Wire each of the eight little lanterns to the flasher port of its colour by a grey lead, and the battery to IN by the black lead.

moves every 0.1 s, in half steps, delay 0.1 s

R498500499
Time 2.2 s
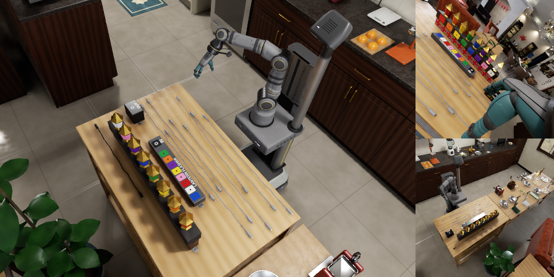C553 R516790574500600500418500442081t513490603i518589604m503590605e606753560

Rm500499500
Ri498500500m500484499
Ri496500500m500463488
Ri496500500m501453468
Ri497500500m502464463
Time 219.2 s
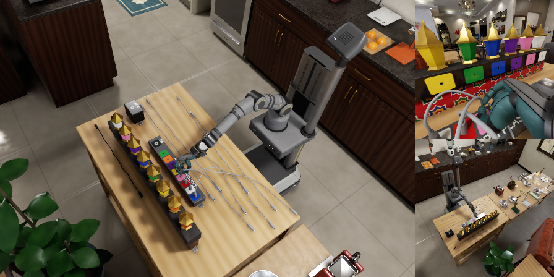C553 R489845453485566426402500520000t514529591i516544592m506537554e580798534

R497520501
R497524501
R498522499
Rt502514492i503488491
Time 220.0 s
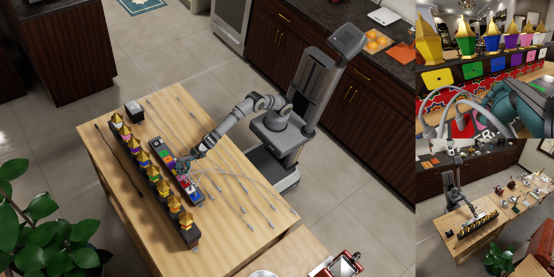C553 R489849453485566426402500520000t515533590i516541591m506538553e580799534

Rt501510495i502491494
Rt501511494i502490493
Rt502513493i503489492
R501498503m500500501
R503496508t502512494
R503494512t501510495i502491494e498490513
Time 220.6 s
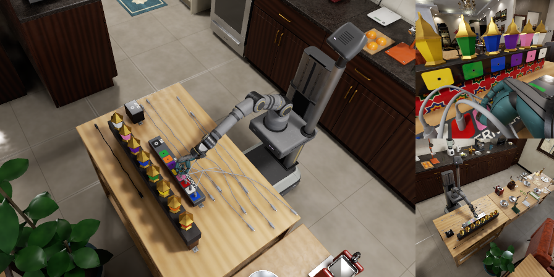C553 R489848453485566426402500520000t515533590i516541591m506538552e580799534

R502494514t501508496i502493495
R500494513t501509495i502492494
R501494512i502491494
Rt501510495
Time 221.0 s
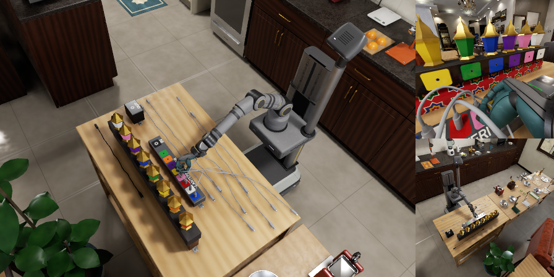C553 R490848455485566426402500520000t515533590i516541591m506538553e580797535

hold
hold
R499498502
hold
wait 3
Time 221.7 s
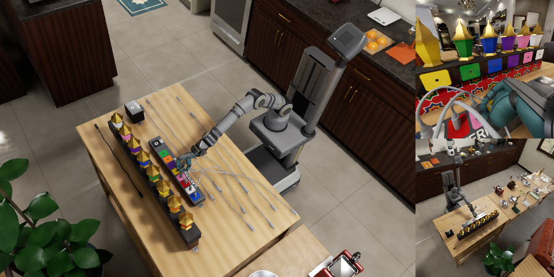C553 R490847456485566426402500520000t515533591i516541591m506538553e580796536

Rt501506499i500496501
Rt501493510i498513512m500500502
Rt498474515i495535515m500499506
Rt498463511i497539510m499499508
Rt498466504i500535500m499500505
Rt500477499i501519497m500500504
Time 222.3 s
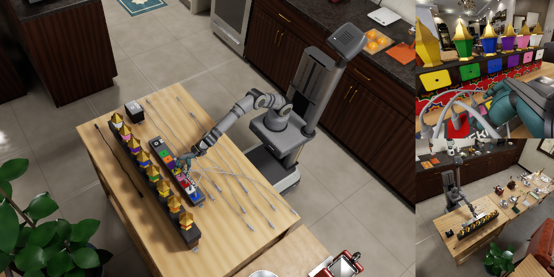C553 R490847456485566426402500520028t513513605i512570607m506537558e580796536

Rt500488498i501513497
Ri500508497m500500502
hold
hold
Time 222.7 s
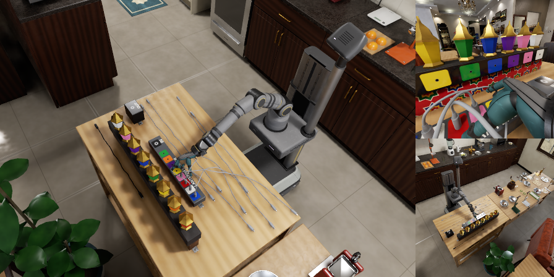C553 R490847456485566426402500520061t513490603i513590604m505537562e580796536

Rt500501500i499500500
Rt500506502i500494502m500500499
Rt500502501i500497501m500499500
hold
Rt500502501i500498501m500500501
Rt500508502i500493502m500500499
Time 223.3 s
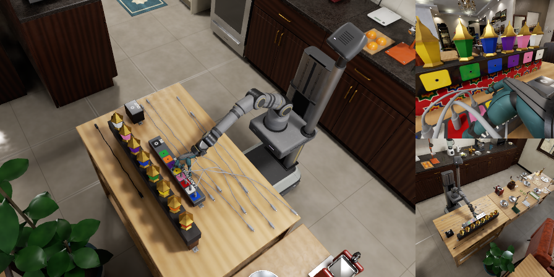C553 R490847456485566426402500520056t513492604i513585605m505536562e580796536

Rt500502500i500498500m500501500
Rt500503501i500496501
Rt500507501i500492501m500500498
Rt500498499i500505498m500500501
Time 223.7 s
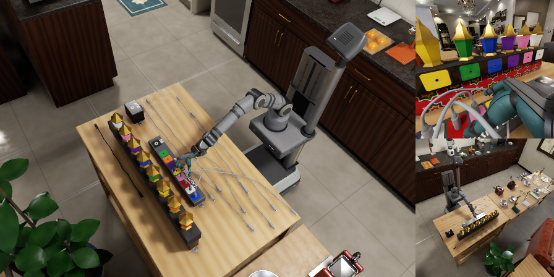C553 R490847456485566426402500520049t513497605i513580607m505537562e580796536

Rt500500499i499503498m500500501
Ri499506498
Ri500504498
Ri500504498
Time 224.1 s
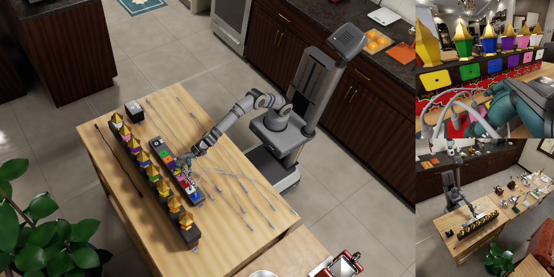C553 R490847456485566426402500520046t513498605i513577607m505537563e580796536

Ri500504498
Ri500506498
Rt500505501i500503500m500500499
Rt499500500i500505498m500499500
Rt500499500i500502499
Rt500499500i500503499
Rt500507500i500496501m500500499
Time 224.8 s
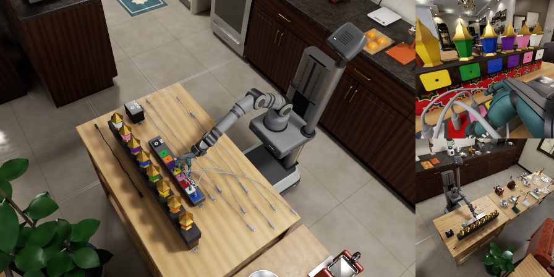C553 R490847456485566426402500520046t513500605i513580606m505536562e580796536

Rt500499500i500501500m500501500
Rt500503500i500496500m500501499
Rt500499500i500501499m500500501
R500500500t500500499i500499499
Rt500501500m500499500
Rt500498499i499501499m500501500
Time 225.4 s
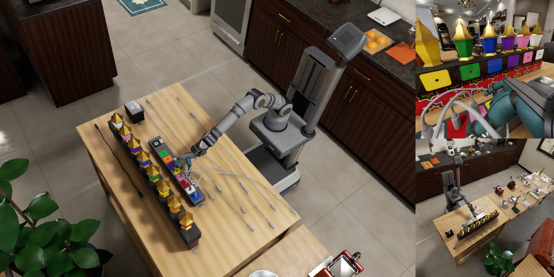C553 R490847456485566426402500520043t513502605i513577606m505536563e580796536

Rt500499500i499500500m500501500
Rt500503500i500497500
R500498500i500495500m500500499
R501498498t500501500i500499500m500499500
R500500496t500503500i500497500
